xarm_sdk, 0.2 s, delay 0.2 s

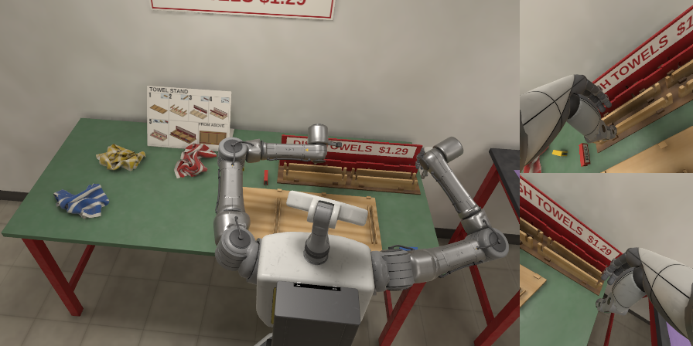R 646 -448 228, -1 0 -100, 100 0 -1, 39, tips 14 23 134, 25 78 136, 6 77 135, -11 77 131. L 730 -27 184, 0 0 -100, -100 0 0, 38, tips 14 -23 134, 25 -78 136, 6 -77 135, -11 -77 131. Base. Camera -608 98 1363, 71 6 -70, 10 -99 1
right.set_servo_cartesian([645.6, -448.0, 228.5, -179.5, -0.1, 90.0])
right.set_gripper_position(316)
right.move_thumb(14.0, 22.6, 134.2)
right.move_index(24.7, 77.8, 135.6)
right.move_middle(6.4, 77.1, 135.4)
right.move_ring(-11.2, 77.1, 131.4)
left.set_servo_cartesian([730.5, -27.0, 184.0, 179.8, 0.2, -89.9])
left.set_gripper_position(314)
left.move_thumb(14.0, -22.7, 133.8)
left.move_index(24.7, -77.5, 135.6)
left.move_middle(6.4, -76.7, 135.4)
left.move_ring(-11.2, -77.2, 131.3)
base.move(0.0, 0.0, 0.0)

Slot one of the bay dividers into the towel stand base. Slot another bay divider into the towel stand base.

right.set_servo_cartesian([694.0, -406.6, 195.1, -179.9, 0.0, 90.0])
right.set_gripper_position(233)
right.move_thumb(14.9, 31.6, 132.9)
right.move_index(24.7, 72.1, 135.1)
right.move_middle(6.4, 73.3, 134.4)
right.move_ring(-11.2, 74.5, 131.4)
left.set_servo_cartesian([739.6, -30.6, 161.2, 179.9, 0.2, -89.9])
left.set_gripper_position(266)
left.move_thumb(14.4, -27.5, 133.3)
left.move_index(24.7, -74.0, 135.6)
left.move_middle(6.4, -73.6, 135.4)
left.move_ring(-11.2, -74.1, 131.3)
base.move(0.1, 0.1, 0.0)
